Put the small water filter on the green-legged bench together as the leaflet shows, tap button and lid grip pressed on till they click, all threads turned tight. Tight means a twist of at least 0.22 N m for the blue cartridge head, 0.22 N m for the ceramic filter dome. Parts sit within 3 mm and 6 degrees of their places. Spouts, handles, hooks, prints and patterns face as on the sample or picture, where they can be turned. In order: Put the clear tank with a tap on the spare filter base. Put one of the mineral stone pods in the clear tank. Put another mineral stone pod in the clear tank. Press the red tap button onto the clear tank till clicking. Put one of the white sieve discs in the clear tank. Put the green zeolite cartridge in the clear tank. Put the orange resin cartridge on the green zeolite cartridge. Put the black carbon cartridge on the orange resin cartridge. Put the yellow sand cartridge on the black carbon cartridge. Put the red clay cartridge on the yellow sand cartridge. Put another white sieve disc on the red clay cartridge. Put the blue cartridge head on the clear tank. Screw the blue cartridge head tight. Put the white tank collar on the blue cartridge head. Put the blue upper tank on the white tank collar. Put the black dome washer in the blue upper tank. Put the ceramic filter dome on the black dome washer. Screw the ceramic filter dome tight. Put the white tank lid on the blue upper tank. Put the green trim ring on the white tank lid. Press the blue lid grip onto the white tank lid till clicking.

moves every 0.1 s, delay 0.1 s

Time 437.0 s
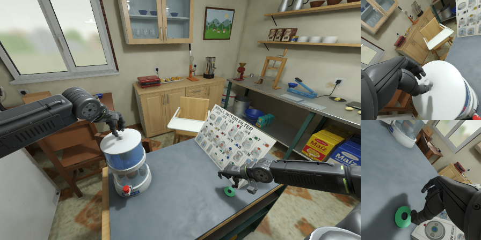C532 R561646342496600503426495567031t513509599i513569598m505536561r492534555l482533549e620560281 L442578356499600504492504400026t512481604i520443605m504442606r492464548l482466544e405541263 E474532

R506504495 L458494445505498499500r500503504l500500503e455499444
L453505438505498499500r500502503
L452513437505498499500
L453521438504498500500r500499503l501501502
L454528440503498500500
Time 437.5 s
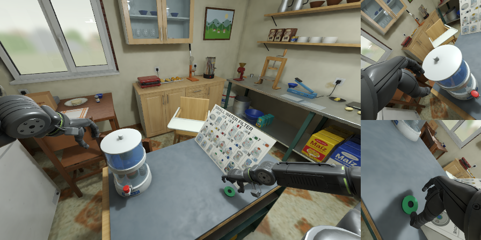C532 R565650341500600500426500567039t513504597i513575598m505536562r492534555l482532550e621560281 L425575334500599512495512401036t512485604i520437605m505436606r492468554l482466548e387541240 E474532

L456535442503498500500
L458540443504498499500e487522429
L459544445505498499500
L461546447506498500500
L462549449505498500500
